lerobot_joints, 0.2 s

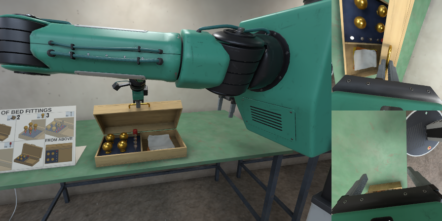R joints 97 38 -109 125 85 -69 10, 448 -104 212, 3 10 -99, -97 23 -1, 110. L joints 109 71 -118 123 63 -54 -41, 578 336 276, 56 -11 -82, 80 -19 57, 8. Torso joints 721. Base. Camera -212 520 494, 88 -37 -30, -39 -92 -2
{"right_j1.pos": 97.4, "right_j2.pos": 37.8, "right_j3.pos": -108.7, "right_j4.pos": 124.9, "right_j5.pos": 84.9, "right_j6.pos": -69.4, "right_j7.pos": 10.2, "right_grip.pos": 100, "left_j1.pos": 109.5, "left_j2.pos": 71.4, "left_j3.pos": -117.8, "left_j4.pos": 123.0, "left_j5.pos": 63.4, "left_j6.pos": -53.6, "left_j7.pos": -41.5, "left_grip.pos": 7, "t1.pos": 720.5, "forward.pos": 0.0, "left.pos": 0.0, "turn_left.pos": 0.0}

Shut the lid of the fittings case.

{"right_j1.pos": 97.4, "right_j2.pos": 37.7, "right_j3.pos": -108.7, "right_j4.pos": 124.8, "right_j5.pos": 84.9, "right_j6.pos": -69.4, "right_j7.pos": 10.2, "right_grip.pos": 100, "left_j1.pos": 109.1, "left_j2.pos": 72.0, "left_j3.pos": -117.8, "left_j4.pos": 123.2, "left_j5.pos": 63.3, "left_j6.pos": -52.9, "left_j7.pos": -41.5, "left_grip.pos": 7, "t1.pos": 720.5, "forward.pos": 0.1, "left.pos": 0.0, "turn_left.pos": 0.0}
